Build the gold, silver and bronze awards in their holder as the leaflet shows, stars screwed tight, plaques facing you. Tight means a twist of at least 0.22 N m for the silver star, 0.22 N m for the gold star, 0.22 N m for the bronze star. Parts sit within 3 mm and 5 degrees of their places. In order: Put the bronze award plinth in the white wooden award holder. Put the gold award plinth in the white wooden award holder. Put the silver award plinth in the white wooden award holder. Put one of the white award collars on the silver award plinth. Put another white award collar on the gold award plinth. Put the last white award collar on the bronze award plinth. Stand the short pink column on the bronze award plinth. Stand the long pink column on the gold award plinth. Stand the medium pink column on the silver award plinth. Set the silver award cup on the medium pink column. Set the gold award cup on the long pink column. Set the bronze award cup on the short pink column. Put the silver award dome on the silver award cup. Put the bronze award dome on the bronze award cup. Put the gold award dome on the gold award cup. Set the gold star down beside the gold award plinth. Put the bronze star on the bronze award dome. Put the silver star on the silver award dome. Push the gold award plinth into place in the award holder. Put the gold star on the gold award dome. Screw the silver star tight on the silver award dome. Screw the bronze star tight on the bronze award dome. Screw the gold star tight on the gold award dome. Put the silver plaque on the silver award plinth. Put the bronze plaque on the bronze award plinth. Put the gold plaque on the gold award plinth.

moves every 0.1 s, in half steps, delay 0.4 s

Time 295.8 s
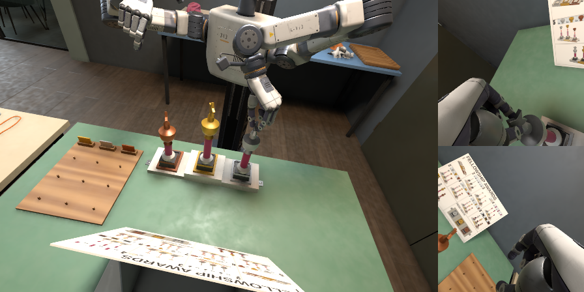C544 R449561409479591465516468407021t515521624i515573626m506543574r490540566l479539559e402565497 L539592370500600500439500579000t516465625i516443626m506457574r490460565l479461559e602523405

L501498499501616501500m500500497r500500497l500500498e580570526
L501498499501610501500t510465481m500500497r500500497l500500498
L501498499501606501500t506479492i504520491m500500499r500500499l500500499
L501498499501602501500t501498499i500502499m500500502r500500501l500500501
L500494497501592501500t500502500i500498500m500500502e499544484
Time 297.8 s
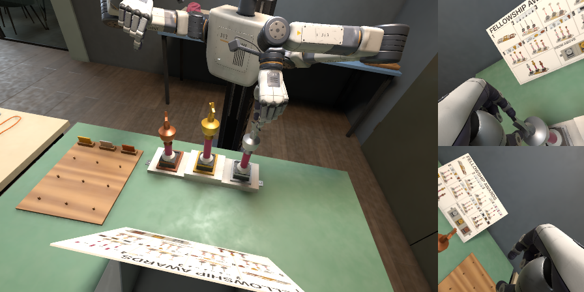C544 R449561409479591465516468407021t515521624i515573626m506543574r490540566l479539559e402565497 L539588370499600500479500598011t514472624i515435625m507456574r490460565l478461559e617536403

L500500500501374499500e415476506
L500500500500396500500
L500500500500440500500
hold
L501500501
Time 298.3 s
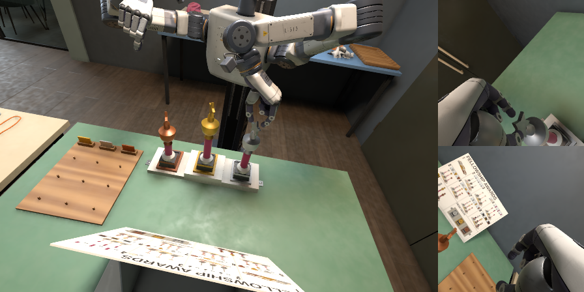C544 R449561409479591465516468407021t515521624i515573626m506543574r490540566l479539559e402565497 L539588370500600500405500531011t514472624i515435625m507456574r490460565l478461559e592525402

hold
L500502500500500500500
L500516500500488500500e492502497
L500530500500480500500t501497500i500503500e483498500
L500528500500516500500i500504500e493490507
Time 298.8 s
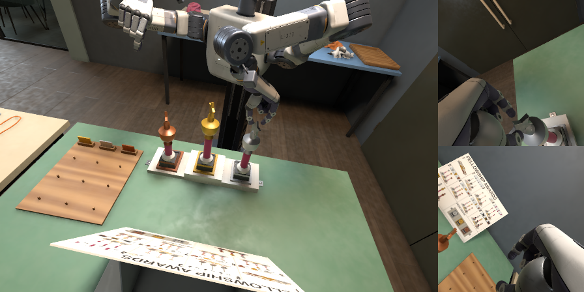C544 R449561409479591465516468407021t515521624i515573626m506543574r490540566l479539559e402565497 L539588370500600500401500483011t514472624i515435625m507456574r490460565l478461559e584524402

L500514500500570500500t501497500e518484513
L500502500500608500500t500497500i500504500e542482515
L501496501500618500500t500498501i500504501
L501498501500620500500t500498500i500502500
L500500500500620500500t500497499i501506498
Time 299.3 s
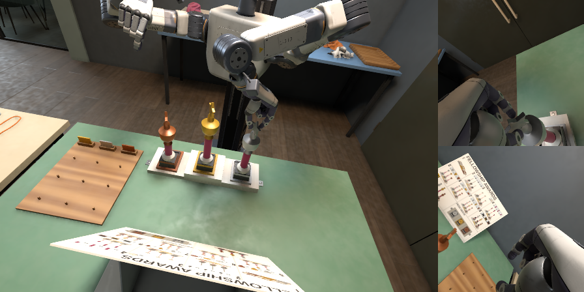C544 R449561408479591465516468407021t515521624i515573626m506543574r490540566l479539559e402565497 L539592370500600500402500480008t515470624i515437625m507456574r490460565l478461559e583524402

L499500499500620500500t501482494i504520492m500500498r500500498l500500499e609536505
L499500501500620500500t502470487i506530485m500500497r500500497l501500497e620562499
L500500500499620501500m500500497
L501498501499620501500t503471485i505528484m500500497r500500497l501499497
L501498501499618501500t505469484i506531482m500500497r500500497
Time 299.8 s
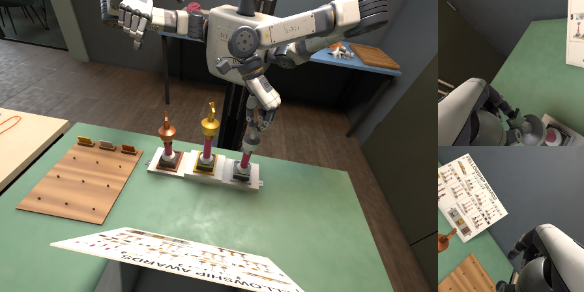C544 R449561409479591465516468407021t515521624i515573626m506543574r490540566l479539559e402565497 L539593370500600501426500568005t516468624i515440626m507456574r490460565l478461559e598522405

L501498501500620500500m500500497l500500498
L501498499501614501500m500500497r499500497l500500498
L501498499501610501500t505471485i506529483
L501498499500604503500t502485494i502515493r500500499
L500496500500602503500t500501500i500499500m500500502r501500502l500500501
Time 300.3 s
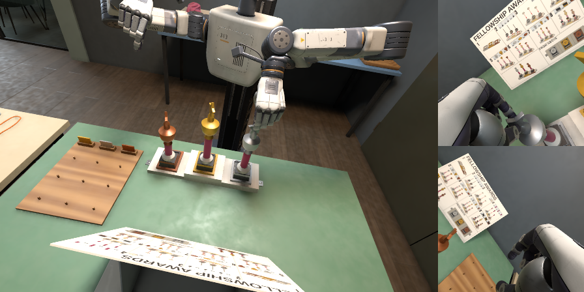C544 R449561409479591465516468407021t515521624i515573626m506543574r490540566l479539559e402565497 L539593370501600500517500599000t514462623i517445624m507456570r491460561l479460555e626539407

L499492499501584501500t499502500i500498500m500500502e498536486
L499478499501538501500t498504500i500497500e493522487
L500470500501484501500t498503499i500498499e499500499
L501474501501436501500
L500490503503410500500t500502500i500499500l501500501
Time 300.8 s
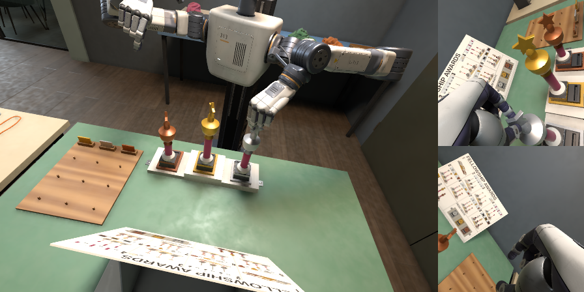C544 R449561409479591465516468407021t515521624i515573626m506543574r490540566l479539559e402565497 L539593370501600499588500547000t516463623i516443625m507456567r490460559l479460554e637553410

L499500501501394499500t500502501i499497501m500500502r499500502l500500502
L499500499500390500500t500503501i499497501r499500503l500500503e459450486
L499500499500382500500t500502501i499497501m500500502r499499503l500500502
L499500499500378500500m499500502r500500502l500500502
L499500501500376497500t501501501i500499500m499500502r500500502e395424470
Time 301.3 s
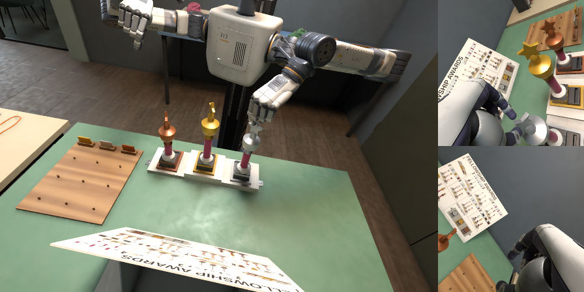C544 R449560409479591465516468407021t515521624i515573626m506543574r490540566l479539559e402565497 L539588370500600500580500560005t514468623i516440624m507456569r491460561l479460555e637553409

L497502500500376497500m500500502e383420478
L499500499500372497500m500500502r500500502l500501501
L500500500500372497500r500500501e382448482
L501502501502374496500e386452492
L500502500503374497500e394456501
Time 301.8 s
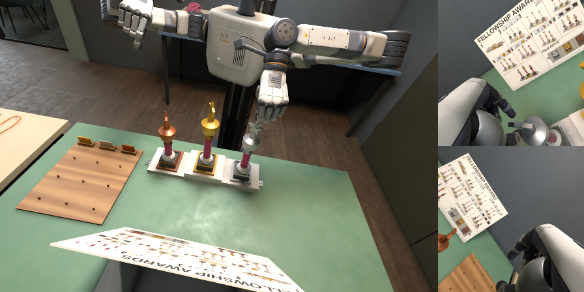C544 R449561409479591465516468407021t515521624i515573626m506543574r490540566l479539559e402565497 L539588370499600501496499600010t514471624i515436625m506456572r490460564l478460558e622540404

L500500500501374499500e405466507
L500500500500374500500e421478506
L500510500500392500500
L500526500501426499500e462504495
L500530500501488499500e482496501
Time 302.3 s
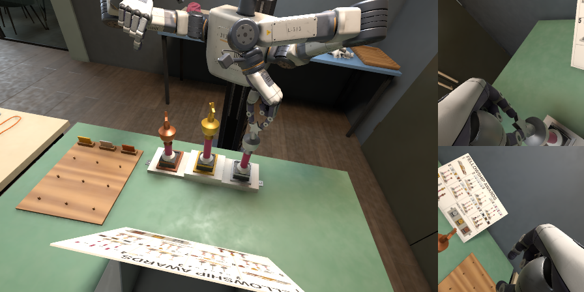C544 R449561409479591465516468407021t515521624i515573626m506543574r490540566l479539559e402565497 L539589370500600500411500546011t515471625i515435625m506456574r490460566l478461559e595527401

L500518500500554500500e508484512
L500504503500602500500e538480517
L501498501500618500500
L500500500500620500500
L501500499500618500500t497499500
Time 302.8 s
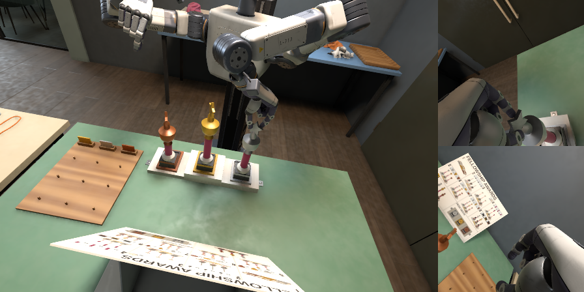C544 R449561408479591465516468407021t515521624i515573626m506543574r490540566l479539559e402565497 L539592370500600500403500477011t515471625i515435625m506456574r490460566l478461559e583524402

L500500500500618500500t496499499
L499500501500620500500t495499499e617556499
L499500501499612501500t494499499e618576496
L501500499499596501500t492499500i500503500
L501500499500578500500t494495499i501506499
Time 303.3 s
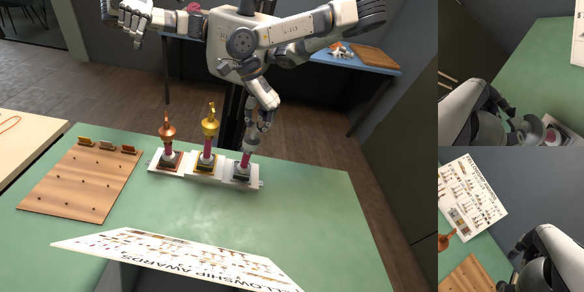C544 R449561409479591465516468407021t515521624i515573626m506543574r490540566l479539559e402565497 L539593370500600500422500563012t518472625i515434625m506456574r490460566l478461559e597522405

L499498499500564500500t495489497i502512497m500500497r500500497l501500498
L497500500500552500500t495486496i503516496
L497500500500540500500t493490497i502512497m500500497r500500497l501499497
L500500500500526500500t491492498i501509498m500500497r500500497
Lt489494499i501507498m500500497r500500497l500500498
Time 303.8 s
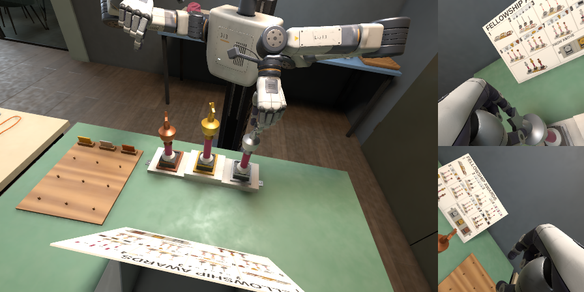C544 R449561409479591465516468407021t515521624i515573626m506543574r490540566l479539559e402565497 L539593370500600500496500600012t522472625i515433626m506456574r490460566l478461559e621536405

Lt489496499i501506498m500500497r500500497l500500498
Li501505499r500499498
Lt489497499i501504499r500499500
R501502499500498500500t500504500i500494499 L500500500501496501500t489494499i501508499l500500501
R507508490504490499500 L499500499501470501500t490492499i502509498m500500499r500499499l500499499e475476496
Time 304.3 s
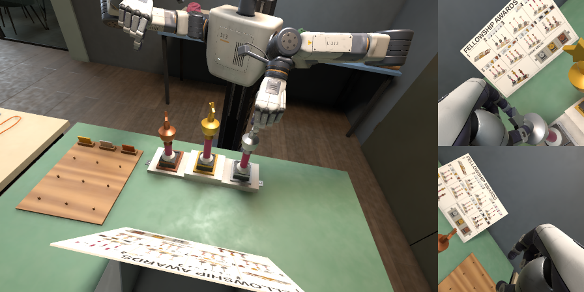C544 R449561409479591465516468407021t515521624i515573626m506543574r490540566l479539559e402565497 L539593370501600500524500597011t526471624i515434626m506456569r490460561l479460556e628541407

R513518479508480500500t500504500i500495500 L497500500500438500500t490491498i502511497m500500498r500499498l500499498
R521528469513470499500t500504500i500496500 L497500500500408500500t491493499i501508498m500500497
R524534464516464499500 L497496500500402500500t494495499i501506499m500500499e404448480
R527536461516462499500t500501500 L499482499500432500500t496498499i500503499m500500501r499500500l500500501
R529536461516462499500t500505499i501494499m500500498r500500499l500500499 L500464500499468499500t499500500m500500503r500500502l500501502
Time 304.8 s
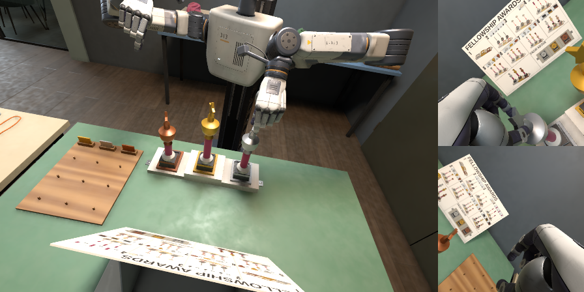C544 R450561408480592466518469407017t515524624i515568625m507543574r490540566l479539559e402565497 L539593370500600500516500599011t525471624i515434626m506456567r490459560l479460555e626540407

R532534461516462499500t500501500i500498500m500501500r500501500l500499500 L503442500t500501500m500500503r500501503
R532534461516462499500t500505499i500495499m500500499r500500499l500500499 L510434499500504500500t499502500i500499500m500500503r500501503l501501502
R531536460516462499500t500499501i499503501m500500501r500500501l500500501 L530454485501516504500t499504501i500496501l500500502
R528536460516462499500 L552484473501526507500m500500502r500500502l500500502e581534522
R531536460516462499500 L566512465501532510500m500500502r500500502
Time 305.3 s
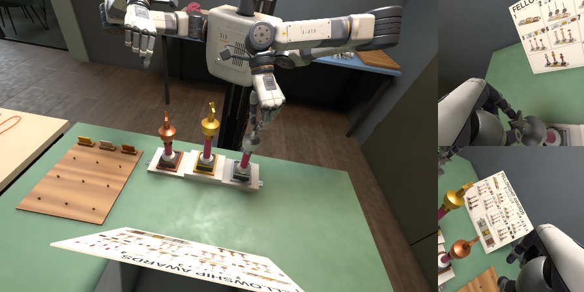C544 R455569400489596473544480412010t515528624i515564625m507543574r490540566l479539559e405569489 L539590370500600500459500591005t516467624i515438625m507456566r490458559l478459554e611530404

R534536460517462500500 L565524466500532508500t500501500m500500502r500500502l500500502
R531536460516462499500 L550524475500526508500m500500502r500500502
R528536460514462500500 L533518483500516506500m500500502r500500502l500500502
R527536461516462499500 L514508492500508503500m500500502
R528536463514464500500 L506502497m500500502r500501501
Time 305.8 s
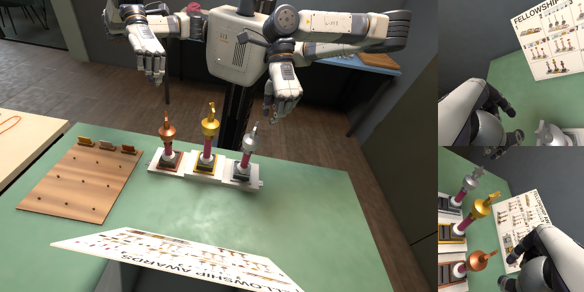C544 R463578391497599484570491429010t515529625i515564626m507543574r490540566l478539560e412572476 L547582366496600501472498596011t515471625i516435625m507456570r490459563l478460557e623534408

R522534471511474500500 Ll501501501
R515530483507484502500
R504518493503492500500 L499500501
hold
L499500501
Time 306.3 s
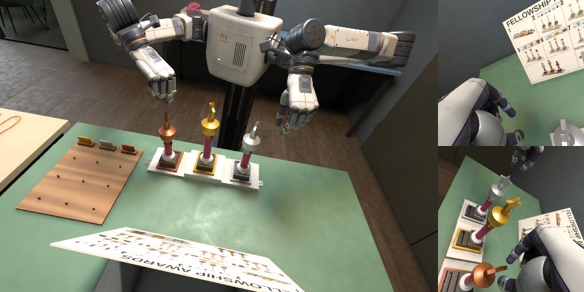C544 R470587382500600497589498454010t515529625i515564626m507543574r490540566l478539560e425573461 L554585362492600502485497599011t515471625i516435625m507457573r490459565l478460559e634543411

hold
hold
R500506500
R499518501500502500500
R499530501e490512510
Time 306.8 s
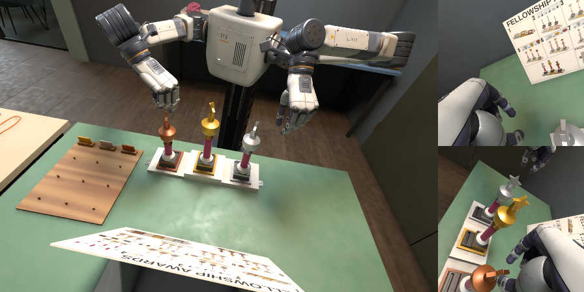C544 R472591380500600500592500461010t515529625i515564626m507543574r490540566l478539560e429574458 L554585362492600501485497599011t515471625i516435625m507457574r490460566l479461560e634543411

R499534501t500503500i500498500
R500532500t500505499i501495499l501500499
R500526500t500502500i501498500l501500500
R500514500501528501500t500505500i501495500
R500506500501570501500
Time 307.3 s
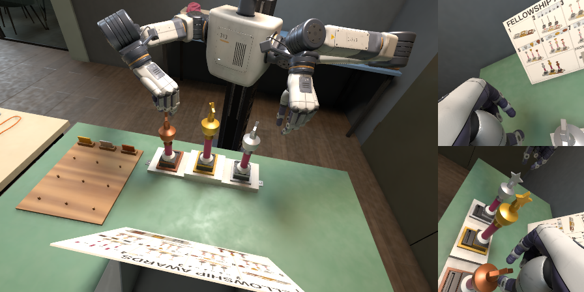C544 R472594380500600500592500460010t515529625i515564626m507543574r490540566l478539560e428576458 L554585362492600501485497599011t515471625i516435625m507457574r490460566l479461560e634543411

R500502503500602500500t500503500i500495500
R500500503499614499500t502509497i501492497
R501500501500616500500t504523491i504478490m500500498r500500497l500500498
R501500499500614500500t506534483i507466481m500500497
R501500499499616501500t507535481i504467480m500500497r500500497l501500497e516462482
